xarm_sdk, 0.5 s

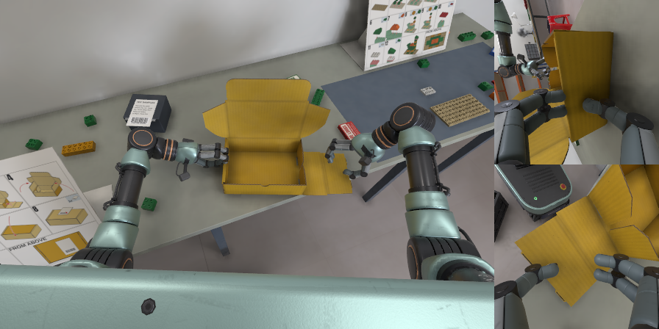R 492 -259 36, -5 49 -87, 49 77 40, 46, tips 0 -32 130, 12 31 130, -12 31 131. L 488 78 58, 8 -90 -42, 13 43 -89, 20, tips 0 17 129, 12 -21 130, -12 -19 130. Base. Head 2 60. Camera 113 1 683, 50 2 -86, 3 -100 0
right.set_servo_cartesian([491.8, -259.1, 36.0, 155.1, -16.0, 155.0])
right.set_gripper_position(310)
right.move_thumb(0.0, -32.3, 129.6)
right.move_index(11.5, 30.8, 130.2)
right.move_middle(-11.5, 30.6, 130.9)
left.set_servo_cartesian([487.9, 78.5, 58.1, -115.3, 8.6, -179.1])
left.set_gripper_position(135)
left.move_thumb(0.0, 16.8, 129.2)
left.move_index(11.5, -21.2, 129.8)
left.move_middle(-11.5, -19.3, 130.3)
base.move(0.0, 0.0, 0.0)
head.move(1.9, 60.0)

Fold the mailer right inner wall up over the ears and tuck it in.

right.set_servo_cartesian([488.8, -275.6, 27.3, 168.1, 8.0, 178.2])
right.set_gripper_position(309)
right.move_thumb(0.0, -31.6, 129.9)
right.move_index(11.5, 31.0, 130.2)
right.move_middle(-11.5, 30.9, 131.0)
left.set_servo_cartesian([484.8, 79.3, 37.7, -116.6, 7.8, -179.1])
left.set_gripper_position(26)
left.move_thumb(0.0, 16.3, 129.3)
left.move_index(11.5, 6.5, 121.0)
left.move_middle(-11.5, -4.6, 126.5)
base.move(-0.1, -0.1, 0.0)
